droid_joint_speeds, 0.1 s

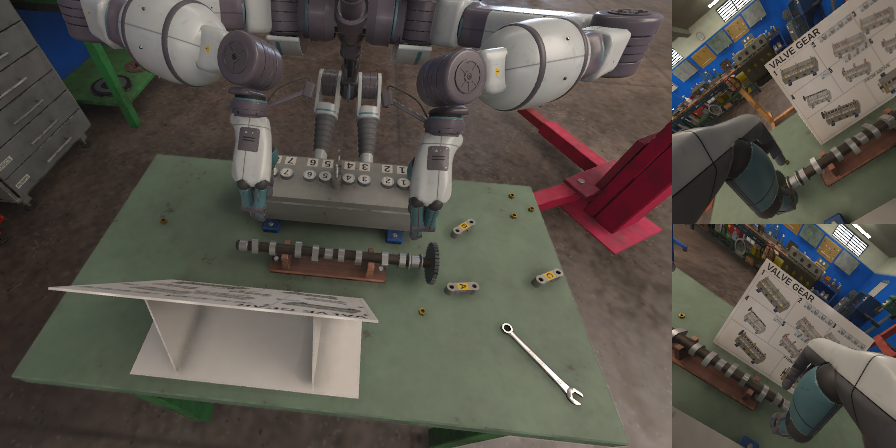R joints 143 47 -96 115 68 -79 70, 750 -130 158, -2 -3 -100, 100 -1 -2, 25, tips 21 26 153, 22 89 155, 9 54 92. L joints 143 51 -97 114 69 -76 65, 763 172 160, -1 4 -100, -100 1 1, 25, tips 22 -27 153, 22 -90 155, 8 -54 93. Torso joints 287. Base. Camera 1171 38 651, -61 -3 -79, -9 100 3

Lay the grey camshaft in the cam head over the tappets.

[-0.10, -0.08, -0.13, -0.29, -0.15, 0.29, -0.07, 0.79, 0.000, 0.000, 0.000, 0.000, 0.000, 0.000, 0.000, 0.000, 0.000, -0.16, -0.20, -0.03, -0.21, -0.15, 0.19, 0.11, 0.80, 0.000, 0.000, 0.000, 0.000, 0.000, 0.000, 0.000, 0.000, 0.000, -0.015, 0.000, 0.000, 0.00]
